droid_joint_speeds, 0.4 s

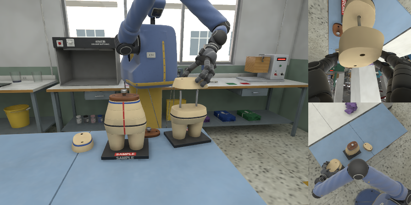R joints 133 -10 -136 101 -80 26 167, 742 -55 307, 19 -65 -73, 98 17 10, 102, tips 0 -67 177, 15 62 178, -15 52 178. Torso joints 680. Base. Camera 1450 -513 445, -90 34 -29, 35 94 0

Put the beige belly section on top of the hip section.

[-0.02, 0.00, 0.00, -0.02, -0.02, 0.02, 0.04, 0.43, 0.000, 0.000, 0.000, 0.000, 0.000, 0.000, 0.000, 0.000, 0.000, 0.000, 0.000, 0.000, 0.000]
